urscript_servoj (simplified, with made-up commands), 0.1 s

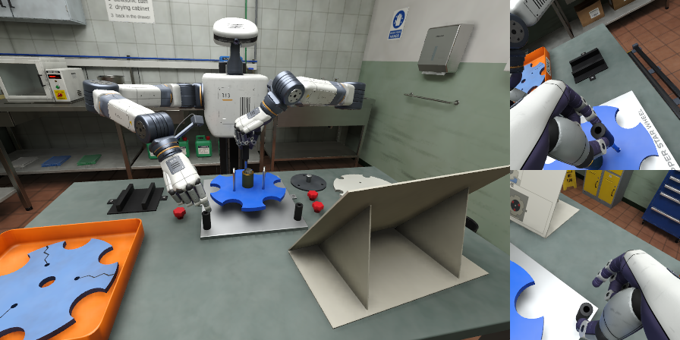R joints 98 45 -103 89 94 -41 37, 646 -136 88, -10 36 -93, 96 26 0, 31, tips 15 15 124, 15 79 126, 6 43 74, -10 40 66, -21 39 60. L joints 98 32 -86 97 124 -67 -21, 457 -4 168, -25 -2 -97, -4 100 -1, 7, tips 15 -31 124, 15 -61 125, 7 -45 63, -10 -43 56, -22 -42 51. Torso joints 620. Base. Camera 1155 -98 420, -89 16 -44, 17 99 3
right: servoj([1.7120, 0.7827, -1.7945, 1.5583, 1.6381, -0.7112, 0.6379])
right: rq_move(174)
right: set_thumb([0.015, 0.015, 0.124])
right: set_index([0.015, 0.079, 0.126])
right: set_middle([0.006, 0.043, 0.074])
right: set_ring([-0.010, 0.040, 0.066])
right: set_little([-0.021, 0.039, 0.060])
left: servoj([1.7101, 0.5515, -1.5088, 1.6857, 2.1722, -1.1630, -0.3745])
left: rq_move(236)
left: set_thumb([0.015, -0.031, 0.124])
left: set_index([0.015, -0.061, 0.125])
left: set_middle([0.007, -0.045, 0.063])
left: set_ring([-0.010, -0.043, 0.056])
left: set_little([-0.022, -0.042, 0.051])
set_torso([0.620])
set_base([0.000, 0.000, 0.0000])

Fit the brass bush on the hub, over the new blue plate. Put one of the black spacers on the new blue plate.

right: set_index([0.015, 0.079, 0.125])
left: servoj([1.6660, 0.5586, -1.5239, 1.7024, 2.1368, -1.1301, -0.3871])
left: rq_move(255)
left: set_thumb([0.017, -0.047, 0.118])
left: set_index([0.018, -0.044, 0.119])
left: set_middle([0.006, -0.045, 0.062])
left: set_ring([-0.011, -0.042, 0.056])
left: set_little([-0.021, -0.041, 0.052])
